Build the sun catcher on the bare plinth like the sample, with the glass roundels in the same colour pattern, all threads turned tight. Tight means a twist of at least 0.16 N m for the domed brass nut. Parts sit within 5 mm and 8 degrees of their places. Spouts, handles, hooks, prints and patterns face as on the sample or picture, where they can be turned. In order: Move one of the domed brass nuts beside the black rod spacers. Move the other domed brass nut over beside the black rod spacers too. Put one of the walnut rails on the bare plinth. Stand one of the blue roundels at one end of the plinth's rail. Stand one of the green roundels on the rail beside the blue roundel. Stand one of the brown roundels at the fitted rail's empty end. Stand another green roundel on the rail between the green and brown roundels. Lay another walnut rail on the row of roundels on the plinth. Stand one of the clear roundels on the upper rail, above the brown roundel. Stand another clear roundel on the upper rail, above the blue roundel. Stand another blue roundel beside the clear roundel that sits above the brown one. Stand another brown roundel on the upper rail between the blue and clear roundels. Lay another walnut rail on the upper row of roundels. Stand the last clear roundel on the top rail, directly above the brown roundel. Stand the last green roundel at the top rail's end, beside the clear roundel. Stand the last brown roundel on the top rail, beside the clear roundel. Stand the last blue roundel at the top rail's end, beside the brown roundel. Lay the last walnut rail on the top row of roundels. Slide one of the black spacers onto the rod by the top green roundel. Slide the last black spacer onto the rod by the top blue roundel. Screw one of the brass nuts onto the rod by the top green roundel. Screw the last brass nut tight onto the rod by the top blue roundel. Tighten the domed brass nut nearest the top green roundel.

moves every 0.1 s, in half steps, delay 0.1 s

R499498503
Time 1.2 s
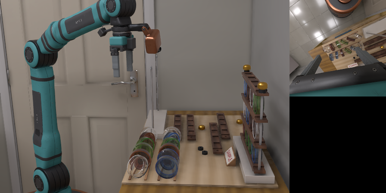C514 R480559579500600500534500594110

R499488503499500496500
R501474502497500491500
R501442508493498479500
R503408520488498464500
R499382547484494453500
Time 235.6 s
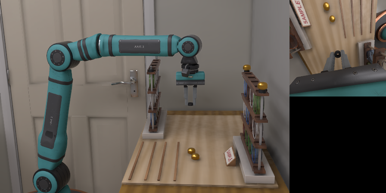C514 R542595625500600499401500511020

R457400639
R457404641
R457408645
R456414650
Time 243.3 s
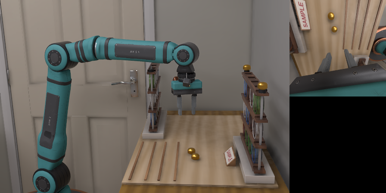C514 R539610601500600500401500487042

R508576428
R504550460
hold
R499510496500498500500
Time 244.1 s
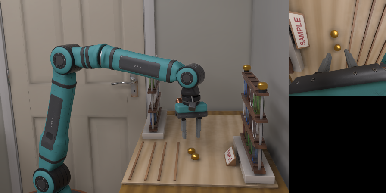C514 R540623589500600500401500484042

hold
R499496504
hold
R499496504
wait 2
R500514502
R500532502
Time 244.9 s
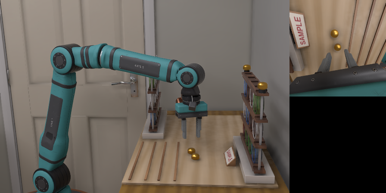C514 R540623589500600500401500484042

R500558502
R500570502
R498570502
R498556502
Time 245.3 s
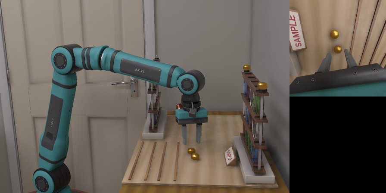C514 R540632589500600500401500484042

R498534502
R498516502
hold
hold
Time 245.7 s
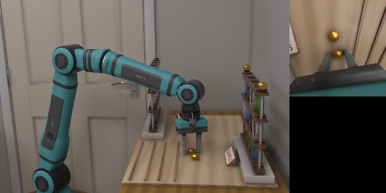C514 R540639589500600500401500484042

hold
R498496502500500500460
R498496502500500500460
R498496502498500500460
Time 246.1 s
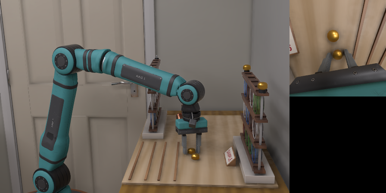C514 R540639589500600500401500484028

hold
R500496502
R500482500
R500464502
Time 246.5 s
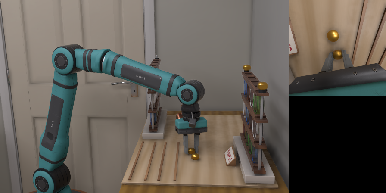C514 R540638589500600500401500484028

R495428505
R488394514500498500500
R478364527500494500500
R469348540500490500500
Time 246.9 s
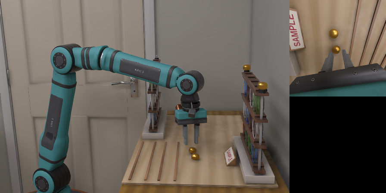C514 R539624591500600500401500483013

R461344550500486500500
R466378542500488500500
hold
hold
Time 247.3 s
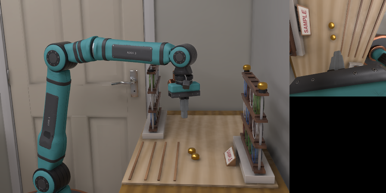C514 R534603598500600499403500477000

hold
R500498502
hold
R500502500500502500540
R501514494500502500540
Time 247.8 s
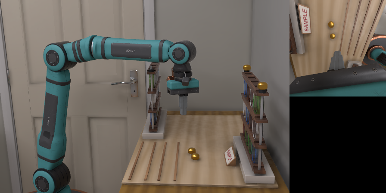C514 R534603598500600500403500477000

R510534486500506500538
R518558475500510500500
R526574467500512498500
R531584461500510498500
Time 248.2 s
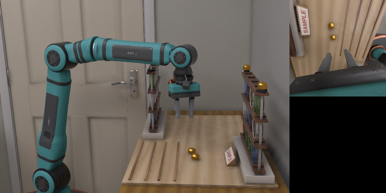C514 R536609595500600500402500480041

R527576464500508498500
R521560475500504500500
R510538489
hold
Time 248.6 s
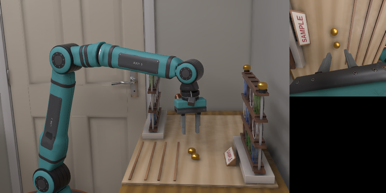C514 R540621590500600500401500485041

hold
hold
hold
R498514500
R498532500
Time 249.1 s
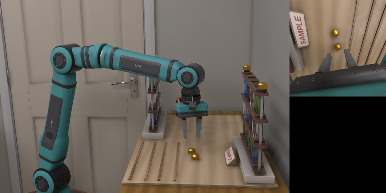C514 R541623589500600500401500484041

R498558500
R500570502
R498570502
R498556502
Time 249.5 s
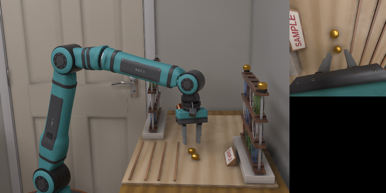C514 R541632589500600500401500484041

R498534502
R498516502
hold
hold
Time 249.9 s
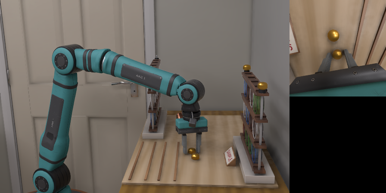C514 R540639589500600500401500484041

hold
R500496502500500500460
hold
hold
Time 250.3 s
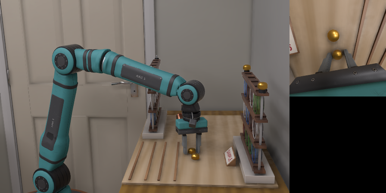C514 R540639589500600500401500484028

R498498500
R498496500
R498482500
R498462502
R493428509
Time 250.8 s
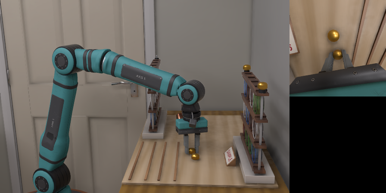C514 R541638589500600500401500484028

R487394518500496500500
R477364531500492500500
R467350543500488500500
R458344554500486500500
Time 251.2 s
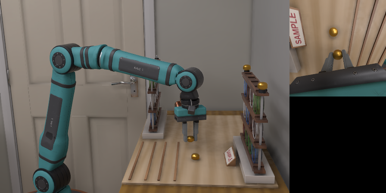C514 R538621592500600500402500482028

R454344560500484500500
R451346565500482500500
R449350568500482500500
R446352572500480500500
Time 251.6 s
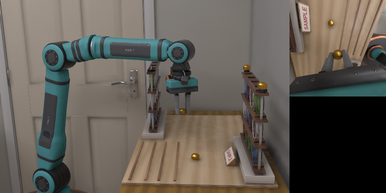C514 R531596602500600500404500473028

R440356576500478500500
R435364584500476500500
R429372591500474500500
R423386600502470501500
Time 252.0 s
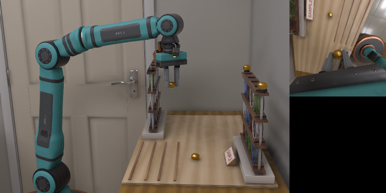C514 R522573614501600500408500461028

R418400606502466501500
R424428599502462501500
R435456583500460500500
R459486554500462500500
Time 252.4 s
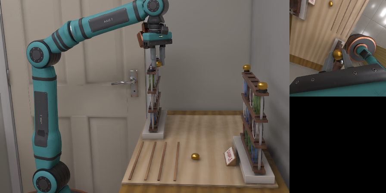C514 R509558631501600500417500444028

R477506528500466500500
R491512511
hold
R496500502500496500500
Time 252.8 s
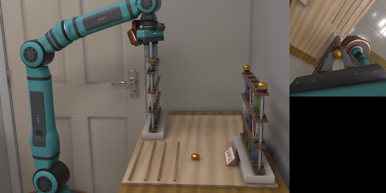C514 R506558636500600500428500431028

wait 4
R497498500
hold
R496498499
hold
hold
